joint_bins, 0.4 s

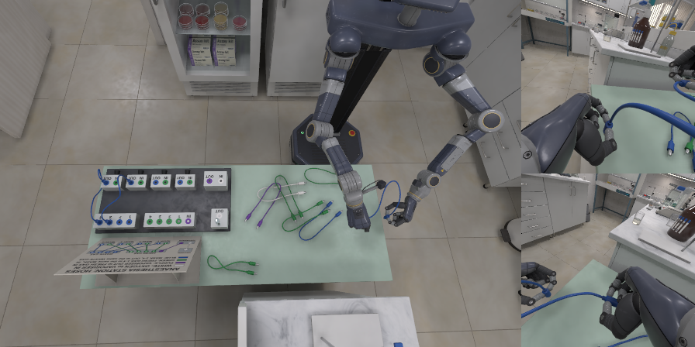R joints 12 60 -23 56 39 -74 7, 689 -113 902, -6 35 -94, 98 17 0, 2, tips 17 34 106, 19 57 108, 7 45 63, -10 43 56, -22 42 51. L joints 30 76 -115 66 22 -2 128, 658 33 809, 12 -76 -64, -99 -13 -4, 3, tips 17 -33 106, 20 -57 109, 7 -45 63, -10 -43 56, -22 -42 50. Torso joints 509. Base. Camera 897 -564 1963, -36 4 -93, 1 100 4

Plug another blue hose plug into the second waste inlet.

124 106 121 110 120 163 99 0 128 131 127 128 125 126 128 128 128 128 128 128 128 128 128 145 151 113 160 140 100 131 0 128 133 131 127 125 131 128 128 128 128 128 128 128 128 128 128 128 128 128
